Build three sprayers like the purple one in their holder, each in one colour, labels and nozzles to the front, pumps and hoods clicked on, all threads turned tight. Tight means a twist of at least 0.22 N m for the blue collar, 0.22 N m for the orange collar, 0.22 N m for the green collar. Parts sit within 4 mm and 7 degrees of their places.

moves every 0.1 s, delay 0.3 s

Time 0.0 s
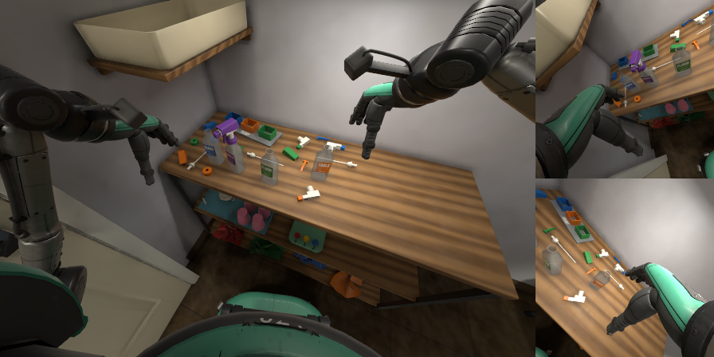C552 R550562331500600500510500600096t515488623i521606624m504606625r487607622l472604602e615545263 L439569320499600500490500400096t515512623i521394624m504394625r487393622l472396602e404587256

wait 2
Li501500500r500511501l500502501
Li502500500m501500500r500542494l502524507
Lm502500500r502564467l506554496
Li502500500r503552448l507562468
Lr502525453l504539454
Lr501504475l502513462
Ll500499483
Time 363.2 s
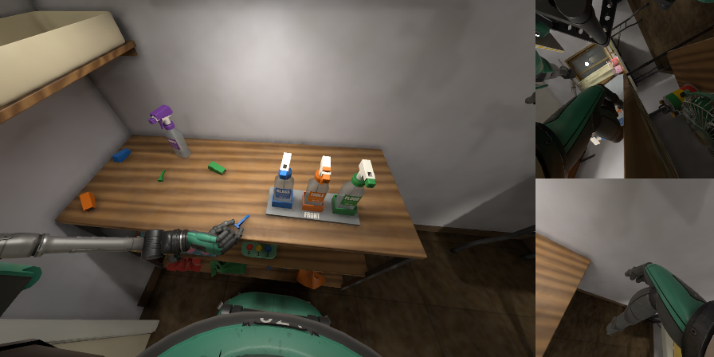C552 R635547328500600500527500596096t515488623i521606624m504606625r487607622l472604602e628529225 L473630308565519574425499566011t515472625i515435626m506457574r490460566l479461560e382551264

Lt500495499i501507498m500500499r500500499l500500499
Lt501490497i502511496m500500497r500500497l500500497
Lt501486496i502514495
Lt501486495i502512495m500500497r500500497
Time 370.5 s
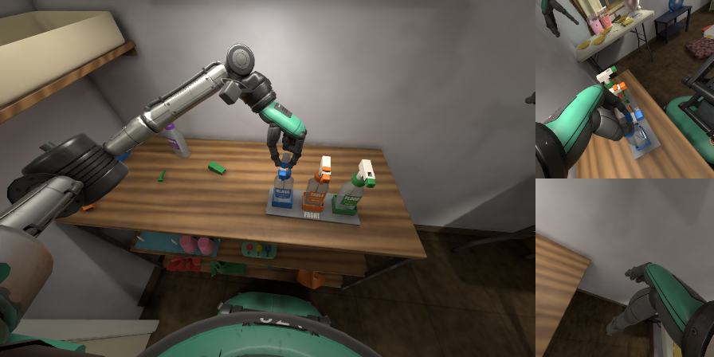C552 R635546328500600500527500596096t515488623i521606624m504606625r487607622l472604602e628529225 L509576325498598478402503521006t515469624i515440626m506455563r490457556l478459551e421554299

Lt500502500i500498500
Lt500502500i499498500
Lt500506500i499493500m500500502r500501501l500501501
Lt500506500i499492499m500499504r500501502l500501504
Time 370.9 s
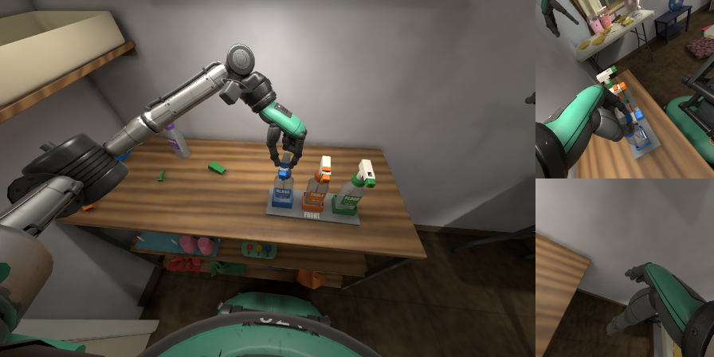C552 R635547328500600500527500596096t515488623i521606624m504606625r487607622l472604602e628529225 L509576325498598478402502521009t515471625i515438626m506455563r490457556l478459551e421554299

Lt500503500i500494499m500500505r500502506l500501503
Lm500501507r500501504l501501506
Lr500501507l501501504
Lm500500503l501501504
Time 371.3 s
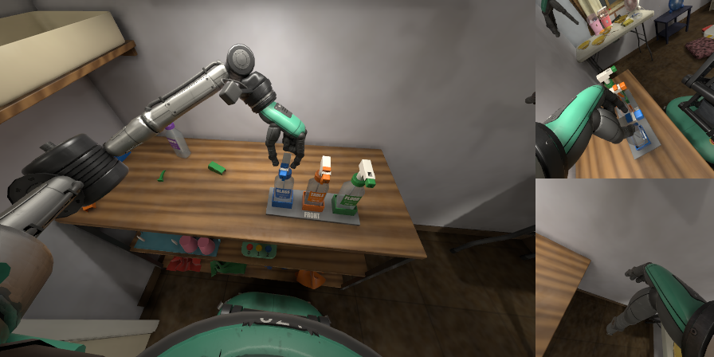C552 R635546328500600500527500596096t515488623i521606624m504606625r487607622l472604602e628529225 L509576325498598478402502521018t515476625i515432626m506455566r490458557l478460553e421554299

Li500501500m500500502r500501503
Lm500500502r500500502
hold
L500497500m500500502r500500501
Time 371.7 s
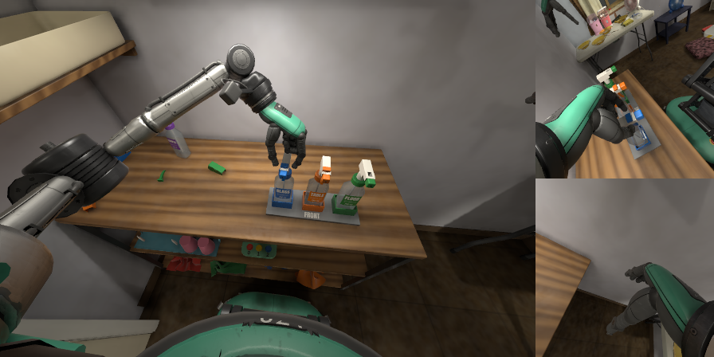C552 R635546328500600500527500596096t515488623i521606624m504606625r487607622l472604602e628529225 L509576325498598478402502521018t515476625i515430625m506456572r490460565l479461559e421554299

L500485502e500490503
L499471504500500499500t500501500i500499500
L495464506500498496500
L489466507500496493500
L477476511501493488500
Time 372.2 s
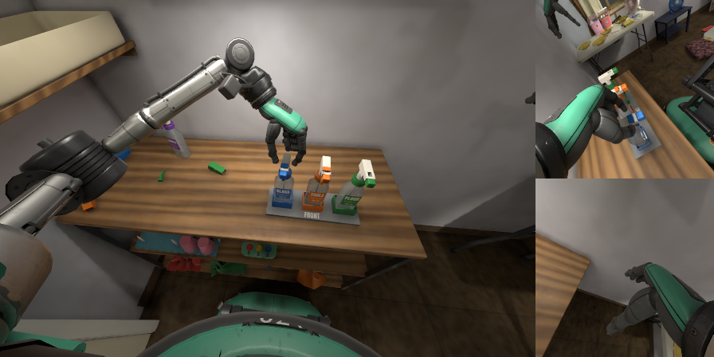C552 R635547328500600500527500596096t515488623i521606624m504606625r487607622l472604602e628529225 L509572326498598479402503521017t515476625i515430625m507456574r490460566l479461559e421553299

L465489514502491482500
L450506517503490478500
L439518518505490477500
L435527518508491479500e451518449
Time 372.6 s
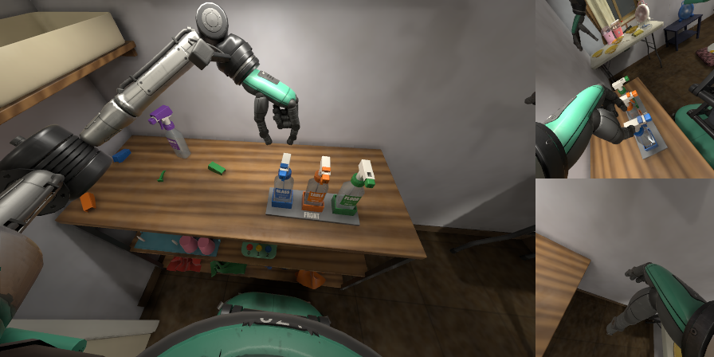C552 R635547328500600500527500596096t515488623i521606624m504606625r487607622l472604602e628529225 L501560330516597481403519513019t515477625i515429625m507456574r490460566l479461559e412552296

L436531517510493482500e460511452
L439533516512494487500
L440535515513495491500
L441536514515497495500
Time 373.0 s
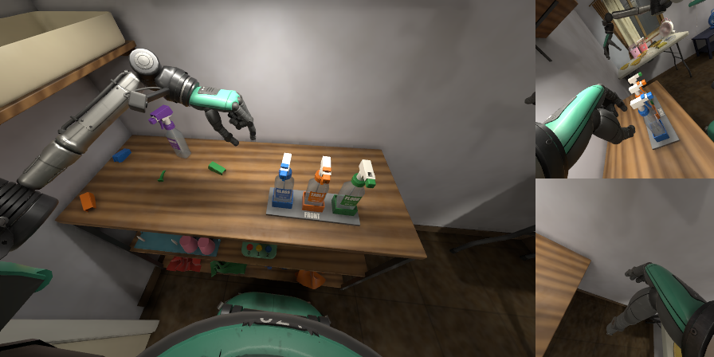C552 R635547328500600500526500596096t515488623i521606624m504606625r487607622l472604602e629529225 L477569338546589495411546505019t515477625i515429625m507456574r490460566l479461559e393559276

L441537513516497498500
L442537512518497501500e489499479
L442537510519496504500
L442536510520495507500
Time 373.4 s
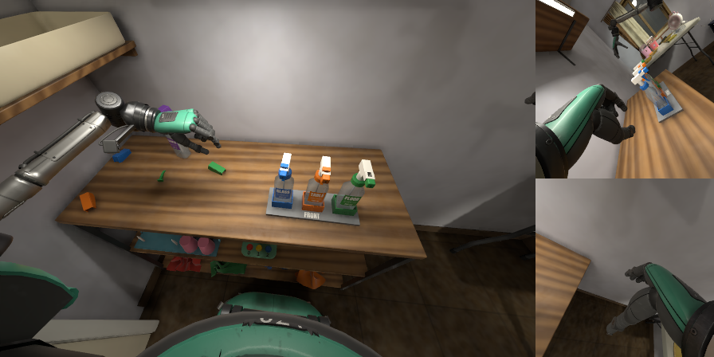C552 R635547328500600500527500596096t515488623i521606624m504606625r487607622l472604602e628529225 L453583344554583515416553511019t515477625i515429625m507456574r490460566l479461559e386561263

L443536508520493510500
L444537508521491513500e490494478
L444537507522489516500
L445538506523487518500
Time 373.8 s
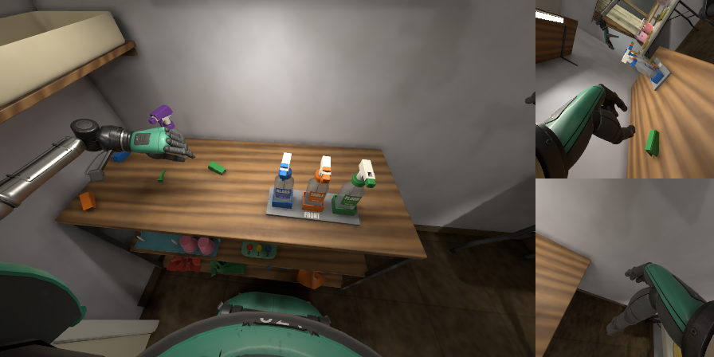C552 R635547328500600500527500596096t515488623i521606624m504606625r487607622l472604602e628529225 L432596349548579538412545517019t515477625i515429625m507456574r490460566l479461559e383561257

L449538504523485518500
L459534503520486515500
L470528502516487512500
L481524502513489510500
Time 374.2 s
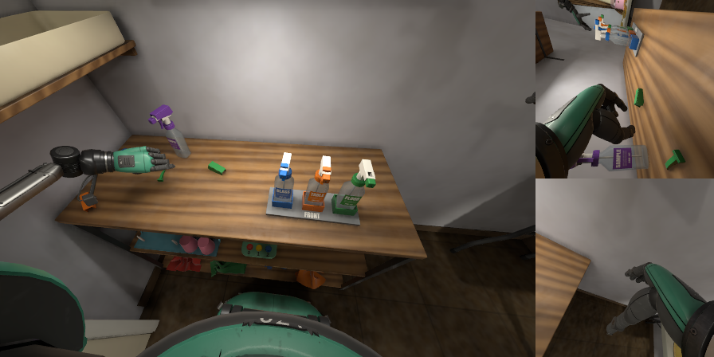C552 R635546328500600500527500596096t515488623i521606624m504606625r487607622l472604602e628529225 L406613353518568571402516510019t515477625i515429625m507456574r490460566l479461559e379560244

L488522501510491508500
L494514500506495504500
hold
hold
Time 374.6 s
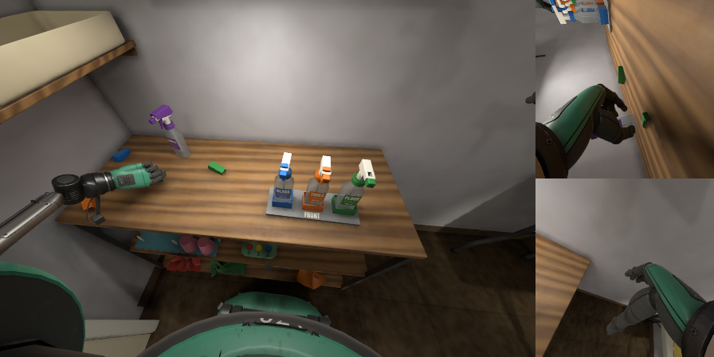C552 R635546328500600500527500596096t515488623i521606624m504606625r487607622l472604602e628529225 L396622354499555583400502497019t515477625i515429625m507456574r490460566l479461559e381566238

hold
L501506500
L501512500
L500515500500499500500
L500513500
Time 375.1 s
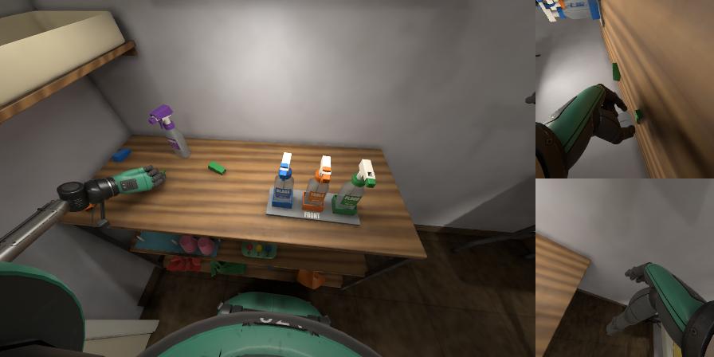C552 R635546328500600500527500596096t515488623i521606624m504606625r487607622l472604602e628529225 L394624354495552585400500494019t515477625i515429625m507456574r490460566l479461559e384570236

L500508499
hold
L500500500
Lt500496500i500503500
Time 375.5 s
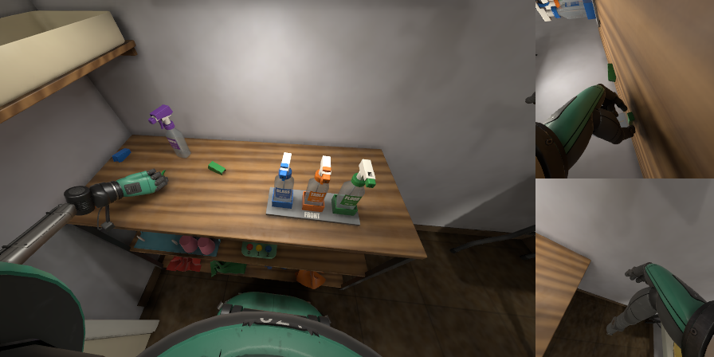C552 R635546328500600500527500596096t515488623i521606624m504606625r487607622l472604602e628529225 L395630354494552585400500493019t515477625i515429625m507456574r490460566l479461559e386574237

Lt500494500i500505500
hold
Lt501495500i500505500
Lt501495500i500505500
Li500505500
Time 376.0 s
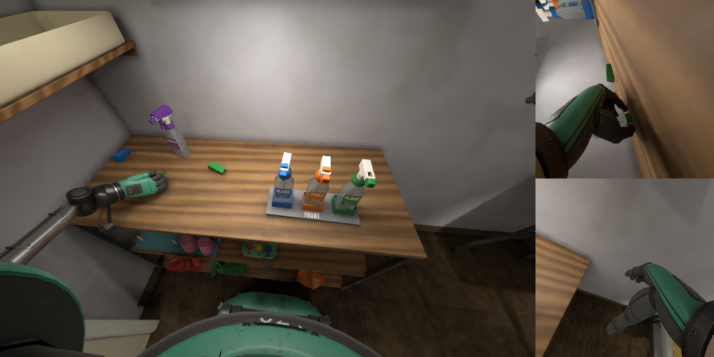C552 R635546328500600500527500596096t515488623i521606624m504606625r487607622l472604602e628529225 L395630354494552585400500493014t514473625i515433625m507456574r490460566l479461559e386574237

Lt500495500i500505500
Lt500498499i500502499
Lt501494498i501506498m500500499r500500499
Lt501492497i501507497m500500497r500500497l501500497
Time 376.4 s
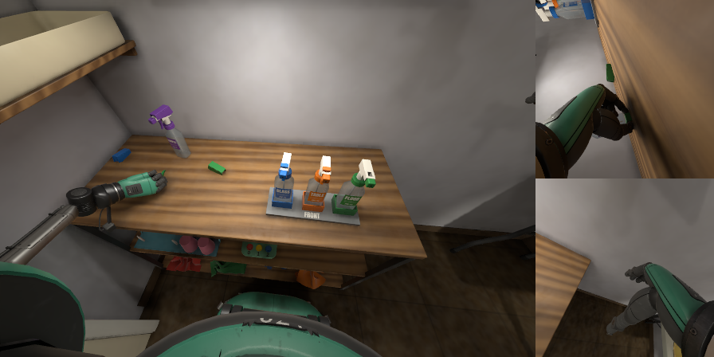C552 R635546328500600500527500596096t515488623i521606624m504606625r487607622l472604602e628529225 L395630354494552585400500493007t515469625i515437626m507456574r490460566l479461559e386574237

Lt501494498i501505498
Li501505499m500500497r500500497
Lm500500497r500500497l500500498
Lm500500497l500499498
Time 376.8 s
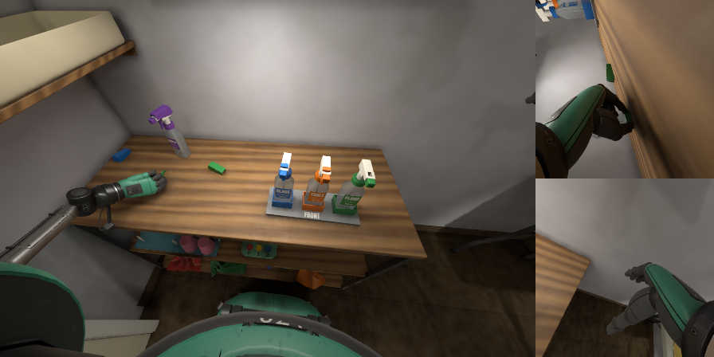C552 R635546328500600500527500596096t515488623i521606624m504606625r487607622l472604602e628529225 L395630354494552585400500493006t515468624i515438625m507456573r490460564l479461558e386574237

hold
L500498500m500500497r500499498l500499498
L500488500
L500476500500501500500
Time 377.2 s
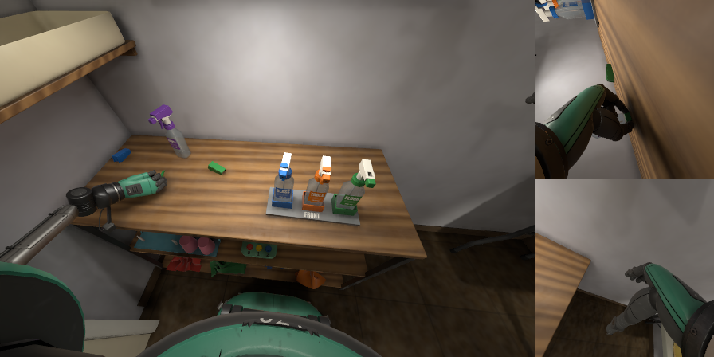C552 R635546328500600500527500596096t515488623i521606624m504606625r487607622l472604602e628529225 L395630354494552585400500493006t515468624i516438625m507456569r490460561l479460555e386574237

L500469500498502498500e487479499
L503468500495504496500e486476503
L510461499492507491500e486474508
L520454498488509485500e488475512
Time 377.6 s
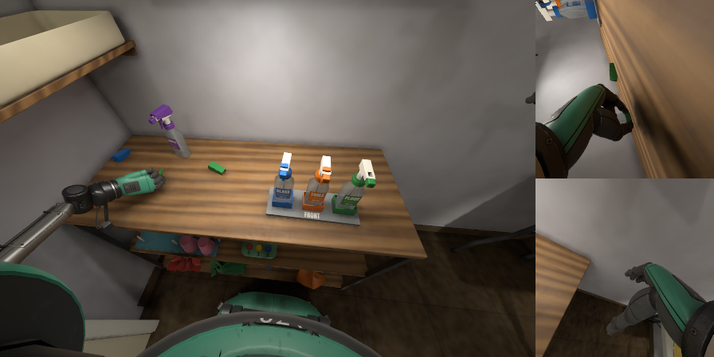C552 R635546328500600500527500596096t515488623i521606624m504606625r487607622l472604602e628529225 L395624354495552585400500494006t515468624i516438625m507456567r490459559l478460553e383569236

L532449497486511480500t501494499i501507498m500500499r500499499e491478516
L542450496484512477500t501493499i501508498l500499499e497490517
L549455494484511476500t501491498i501509497m500500498r500499498e502501516
L553460493483509477500t501490497i501510497m500499498r500499498l500499498e506510513
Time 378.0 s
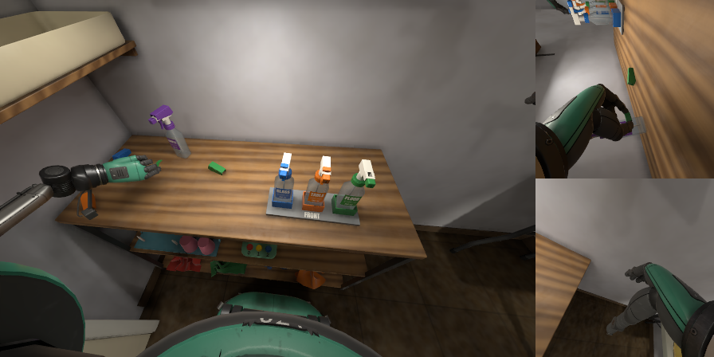C552 R635547328500600500527500596096t515488623i521606624m504606625r487607622l472604602e629529225 L401608353512563577401515503006t515468624i516438625m507456567r490459559l478460553e378559240

L556464491483508479500t501488496i501511496m500499498e508513511
L558467490483506481500t502487496i502512496r500499498e507510510
L560469490484505484500m500500499e505504510
L561472489484504486500e504502511
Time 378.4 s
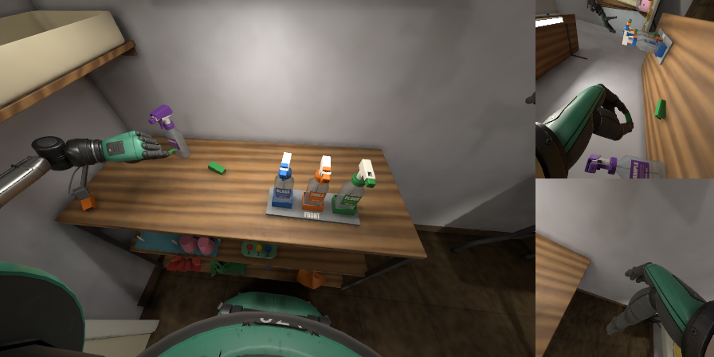C552 R635546327500600500527500596096t515488623i521606624m504606625r487607622l472604602e628529225 L423590350543569557412547509006t515468624i515439625m507455564r490458557l478459552e380561246

L562474488484504489500e504502514
L562475488483504491500e505502517
L563476488484505494500e507502521
L564477488485505496500e510502525
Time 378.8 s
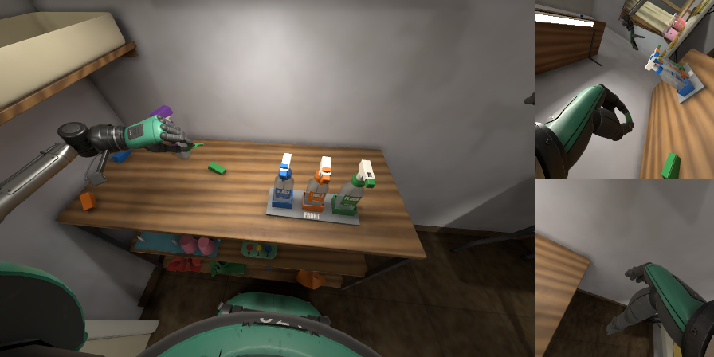C552 R635547328500600500527500596096t515488623i521606624m504606625r487607622l472604602e628529225 L448578345562569537425566502006t515468624i516439625m507455563r490457556l478458551e381562251

L565479487485505498500
L565480487485506500500
L566481487486508502500
L567482487487509504500
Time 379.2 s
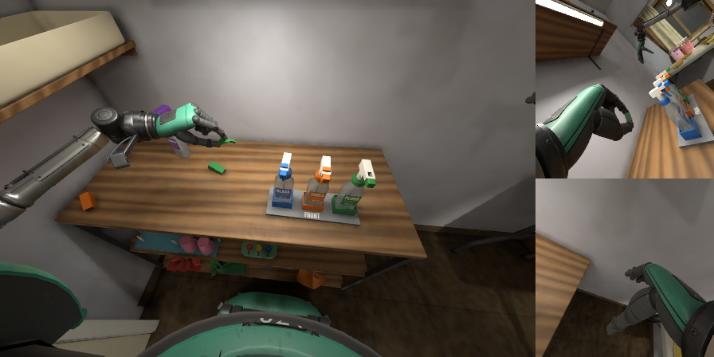C552 R635546328500600500527500596096t515488623i521606624m504606625r487607622l472604602e628529225 L471570340568571519429570492006t515468624i516439625m507455563r490457556l478458551e384562258

L567483487487511505500e538497548
L568484487488512507500e545493549
L569486487489514508500e554490548
L570489486490516509500e563488545
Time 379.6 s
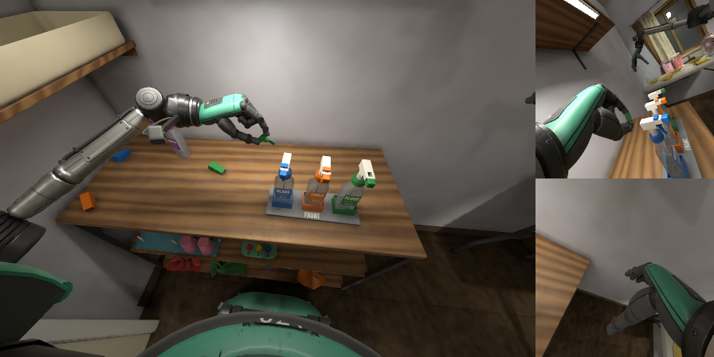C552 R635546328500600500527500596096t515488623i521606624m504606625r487607622l472604602e628529225 L501562332566575493425565486006t515468624i516439625m507455563r490457556l478458551e398564279

L570492486490518509500e572485540
L569496487491520509500e580482532
L560502489492519508500e575479522
L547508491494517507500e565480512
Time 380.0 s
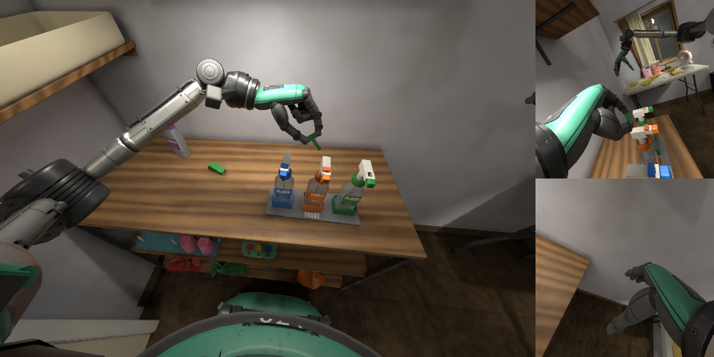C552 R635547328500600500527500596096t515488623i521606624m504606625r487607622l472604602e629529225 L525557327555578471417555492006t515468624i516439625m507455563r490457556l478458551e415560294

L530513495495513505500e550487504
L518514497496510503500
L508511499498505501500
Lt500490497i501510497m500500499
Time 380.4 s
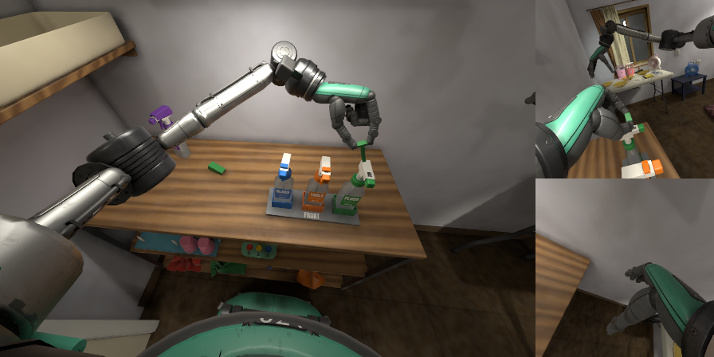C552 R635547328500600500527500596096t515488623i521606624m504606625r487607622l472604602e628529225 L550558321532578447411544511006t515468624i516439625m507455563r490457556l478458551e450551304

Lt500494498i501506498
Lt500495499i501505499m500500501r500500501
Lm500501502l501500501
Lm500501503r500501502l501501502
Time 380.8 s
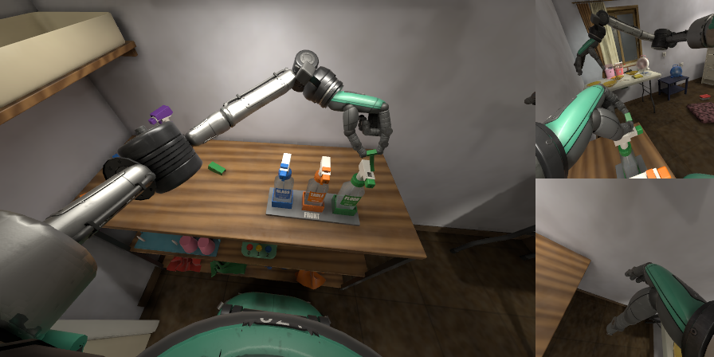C552 R635547328500600500527500596096t515488623i521606624m504606625r487607622l472604602e628529225 L553562320527577442411543516006t515468624i515439625m507455563r490457556l478458551e455551304

L500502499
L500506499499500499500
L499508500
L499507500500499499500
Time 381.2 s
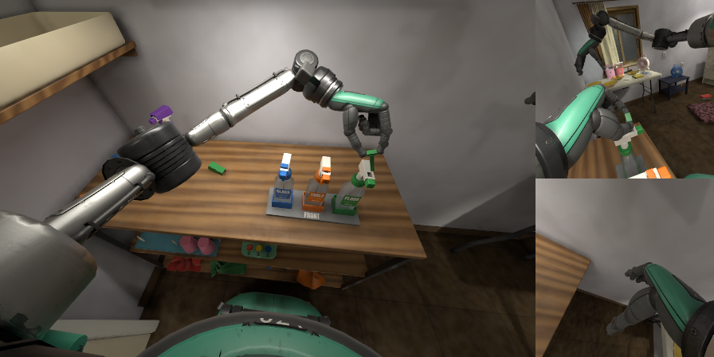C552 R635547328500600500527500596096t515488623i521606624m504606625r487607622l472604602e628529225 L553562321528577443411543515006t515468624i516438626m507456565r490458558l479459552e455551304

L500504500
L500502500
L499501500
L498501500
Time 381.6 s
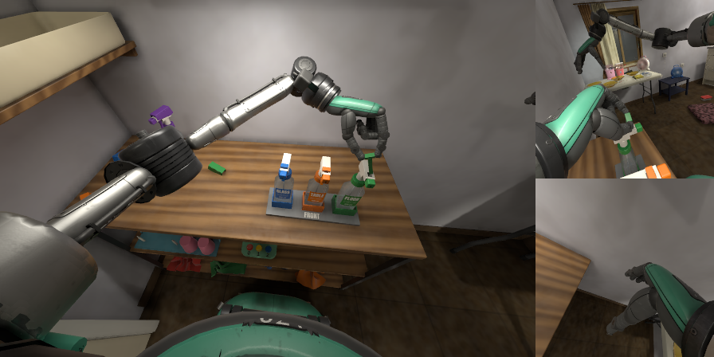C552 R635547328500600500527500596096t515488623i521606624m504606625r487607622l472604602e628529225 L553565320529577443412544514006t515468624i516438626m507456565r490458558l479459553e454553303

L500500500500500504500
L504499499501500511500
L509498498503500516500
L511497498504500518500e520471504
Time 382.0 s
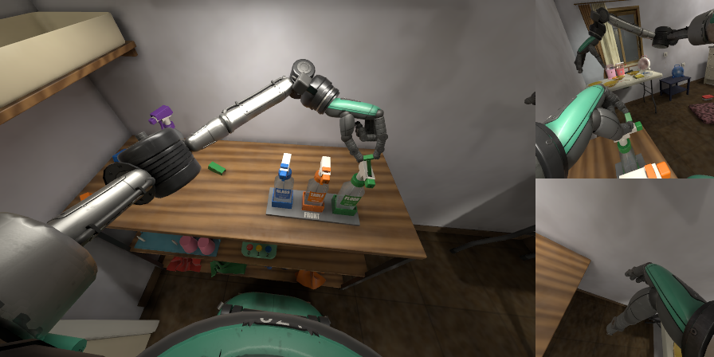C552 R635547328500600500527500596096t515488623i521606624m504606625r487607622l472604602e628529225 L552565321529577443411544514006t515468624i516438626m507456566r490458558l479459553e454553303

L513498497504500520500e525464502
L514500497504500522500e533460497
L512504498503500518500e531468494
L506508498502500509500e516485496
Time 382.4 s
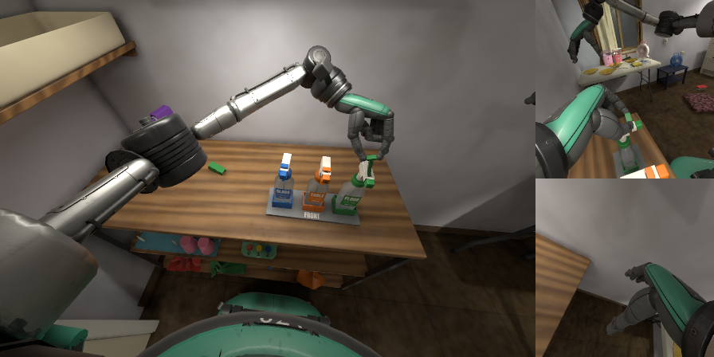C552 R635547328500600500527500596096t515488623i521606624m504606625r487607622l472604602e628529225 L555565320511583445404523516006t515468624i516438626m507456566r490458558l479459553e462542304

L501513498e502498500
L499515498e497503501
L499517499500500500500
L500516499t501494499
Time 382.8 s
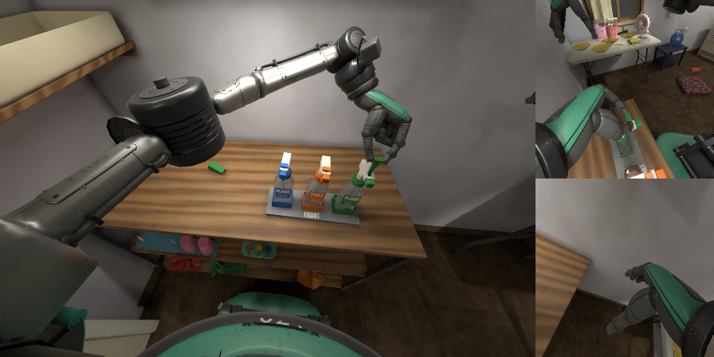C552 R635547328500600500527500596096t515488623i521606624m504606625r487607622l472604602e628529225 L558567319494585448401502516006t515468624i516438626m507456566r490458558l479459553e470534303

L501513500
L501510500
L500507500
hold
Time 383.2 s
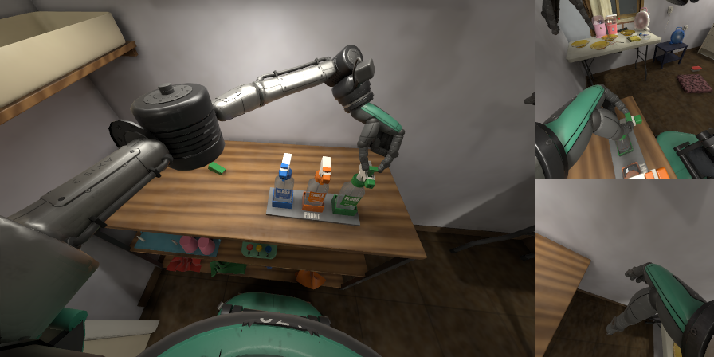C552 R635547328500600500527500596096t515488623i521606624m504606625r487607622l472604602e628529225 L559574319493585448401502516006t515468624i516438626m507456566r490458558l479459553e470537303

hold
hold
Lt500496499i500505499
Lt500499500i500502500
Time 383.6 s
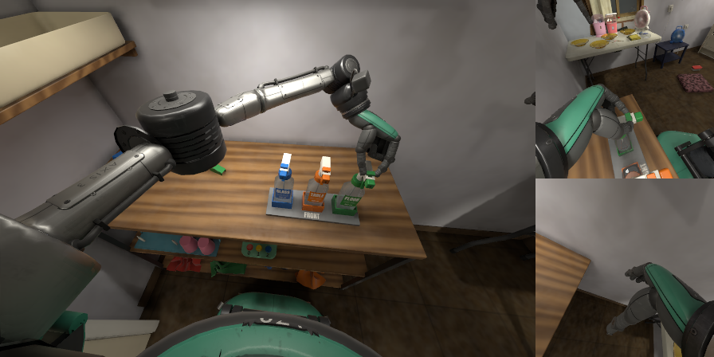C552 R635547328500600500527500596096t515488623i521606624m504606625r487607622l472604602e628529225 L559577319494585448401502516006t515468625i516438626m507456566r490458558l479459553e470538302

Lt500501500i500499500
Lt500501500i500499500
Lt500502500i500498500
Lt500502500i500497500
Lt500506500i500495500m500500501r500500501l500500501
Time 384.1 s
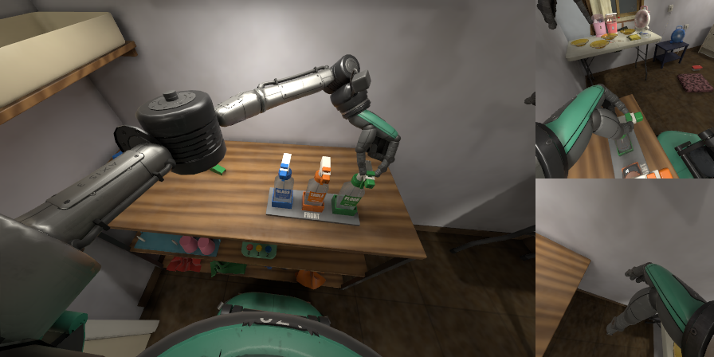C552 R635547328500600500527500596096t515488623i521606624m504606625r487607622l472604602e628529225 L559577319494585448401502516008t515469625i516437626m507456566r490458558l479459553e470538302

Li500495500m500501505r500502503l500500503
Lr500503504
Lm499500506r500502504l500500503
Lm499500504
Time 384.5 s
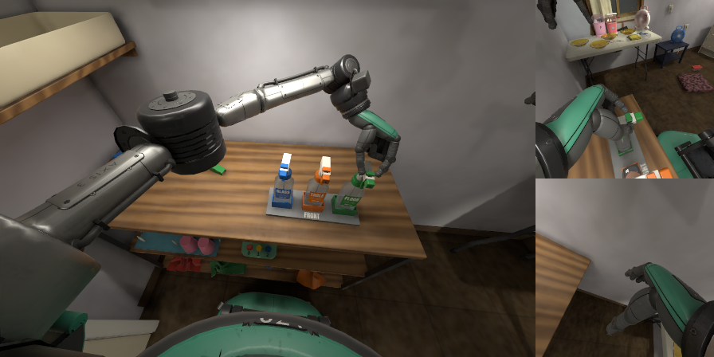C552 R635547328500600500527500596096t515488623i521606624m504606625r487607622l472604602e628529225 L559577319494585448401502516012t515472625i516434626m507456566r490458558l479460553e470538302

Lr500500502l500500502
Lm500500502r500500502
Li499500499
Ll500501501
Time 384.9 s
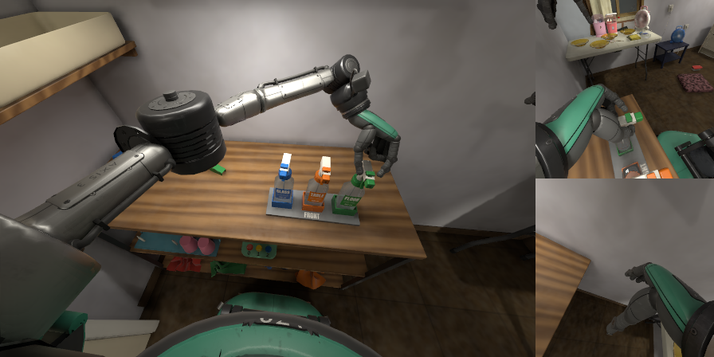C552 R635547328500600500527500596096t515488623i521606624m504606625r487607622l472604602e628529225 L559577319494585448401502516017t515476625i516430626m506457573r490461564l478460557e470538302

Lr500499501l501501502
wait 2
L500489503
L500480506
L501475508
L501480506
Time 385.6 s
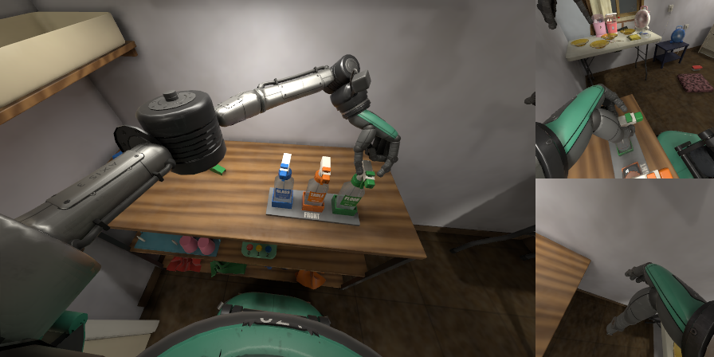C552 R635547328500600500527500596096t515488623i521606624m504606625r487607622l472604602e628529225 L559575319494585448401502516017t515476625i515430625m506457574r490460566l479461560e471537302

L501487504
L500495501
hold
hold
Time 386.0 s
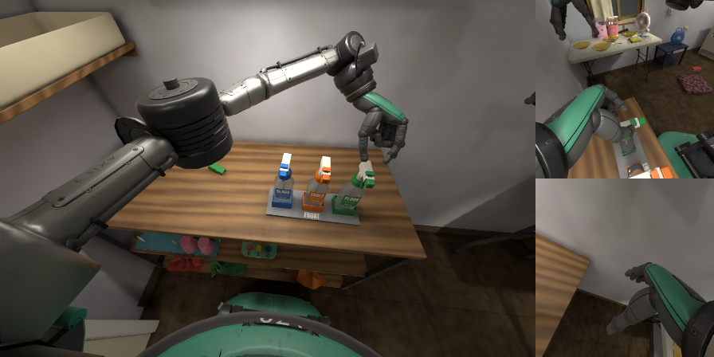C552 R635547328500600500527500596096t515488623i521606624m504606625r487607622l472604602e628529225 L559568322494585448401502516017t515476625i515430625m506457574r490460566l479461560e474533302

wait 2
Lt500501500i500498501m500500501
Lt500509501i501489502m499499511
Lt500521501i503478502m499491531
Lt500531499i506471499m498462547
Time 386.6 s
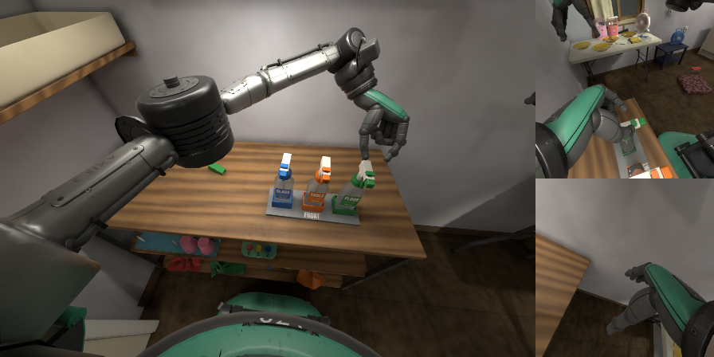C552 R635547328500600500527500596096t515488623i521606624m504606625r487607622l472604602e628529225 L559567322494585448401502516017t515476625i515430625m506457574r490460566l479461560e474533301

Lt500528497i505477497m500440538
Li503485497m501453520
Li504493498m501470503
Lm501488500
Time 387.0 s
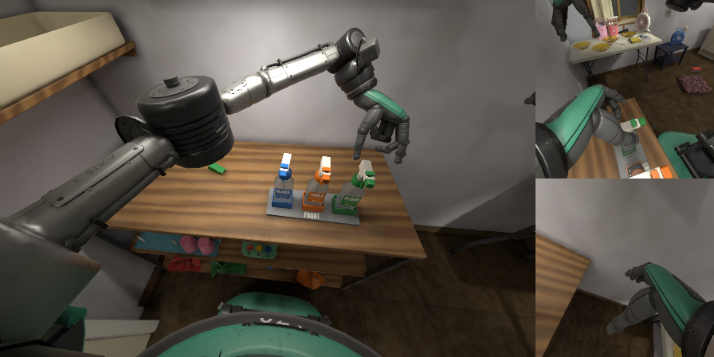C552 R635547328500600500527500596096t515488623i521606624m504606625r487607622l472604602e628529225 L559567322494585448401502516076t515504625i520401626m505425622r490460566l479461560e474533301

hold
hold
hold
L494492506500498500500t500491502i500501500m500503500
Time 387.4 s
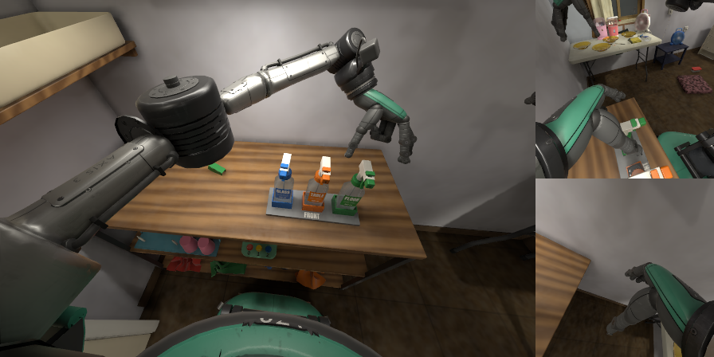C552 R635547328500600500527500596096t515488623i521606624m504606625r487607622l472604602e628529225 L559567322494585448401502516096t515512623i524398625m506394626r490460566l479461560e474533301

L487485512500495501500t500486502i500507500m500509500
L474485517500492501500t500484501i500509499m500512499e469492513
L462490520499491501500t500488500i500506499m500511500e455495514
L446497525499489501500t500490500i500507499m500512500e440500513
L436501528500487501500t500489500i500511500m500512500e433503509
